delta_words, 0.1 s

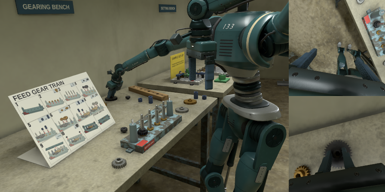R -255 464 1514, -39 88 27, 57 0 82, 28. L 160 185 706, 0 100 0, -19 0 98, 110. Base. Camera 492, -2 30 95, 100 6 0

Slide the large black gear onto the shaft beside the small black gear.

R right 0 close 28 B500500500
